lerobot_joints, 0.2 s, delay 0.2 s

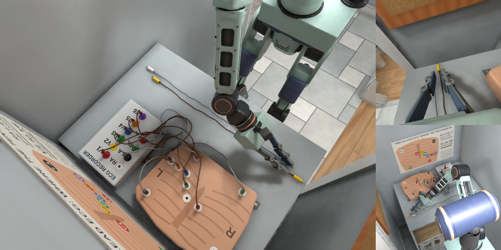R joints 16 54 23 107 61 43 34, 493 248 45, 0 82 -57, 100 0 0, 17. Torso joints 394. Base. Camera 800 171 828, -28 -28 -92, -61 79 -5
{"j1.pos": 16.3, "j2.pos": 54.3, "j3.pos": 23.1, "j4.pos": 106.8, "j5.pos": 61.2, "j6.pos": 42.7, "j7.pos": 33.7, "grip.pos": 13, "t1.pos": 393.7, "forward.pos": 0.0, "left.pos": 0.0, "turn_left.pos": 0.0}

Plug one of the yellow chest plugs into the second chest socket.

{"j1.pos": 13.7, "j2.pos": 57.2, "j3.pos": 25.4, "j4.pos": 106.1, "j5.pos": 65.0, "j6.pos": 37.9, "j7.pos": 32.1, "grip.pos": 13, "t1.pos": 393.7, "forward.pos": 0.1, "left.pos": 0.1, "turn_left.pos": 0.0}
